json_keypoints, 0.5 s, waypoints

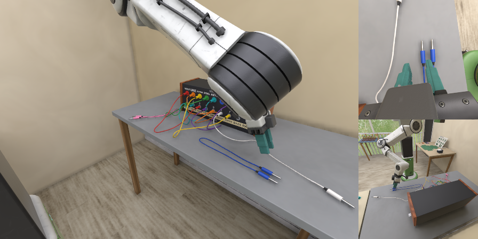R 566 -323 935, -3 -41 -91, -100 7 0, 30. Base. Camera 18 -404 1289, 67 59 -45, 65 -76 -3
{"arm": {"points": [570.0, -273.3, 1044.1, 591.5, -324.3, 934.8, 541.3, -320.8, 934.8]}, "base": [0.0, 0.0, 0.000]}

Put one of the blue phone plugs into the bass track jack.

{"arm": {"points": [561.6, -288.8, 1027.0, 577.7, -343.1, 918.3, 528.0, -334.7, 918.4]}}
